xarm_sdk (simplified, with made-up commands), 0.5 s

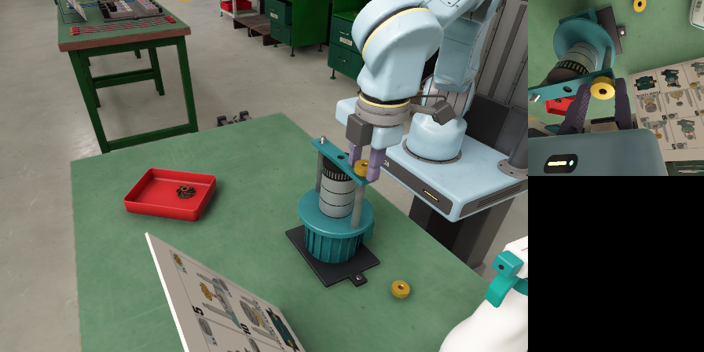R 578 298 1058, -1 0 -100, 4 100 0, 35. Camera 901 626 1364, -33 -74 -58, -90 43 -2
arm.set_servo_cartesian([578.3, 297.7, 1058.5, -179.8, -0.4, 177.7])
arm.set_gripper_position(416)

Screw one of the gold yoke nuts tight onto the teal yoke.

arm.set_servo_cartesian([562.6, 289.6, 1058.4, -180.3, -0.2, 242.0])
